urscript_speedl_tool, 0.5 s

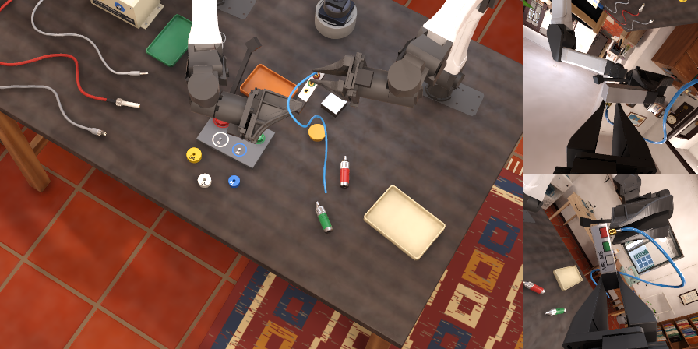R 50 1487 813, 95 6 -30, -4 -94 -33, 21. L 89 1449 854, -96 8 28, -24 36 -90, 18. Camera 1799, -1 91 41, 100 1 0

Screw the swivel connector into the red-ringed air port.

speedl(in_tool([0.012, -0.011, -0.028, 0.03, -0.58, 0.03]), a=5) # right
rq_move(216) # right
speedl(in_tool([-0.013, -0.003, -0.003, -0.76, 0.06, -0.21]), a=5) # left
rq_move(177) # left
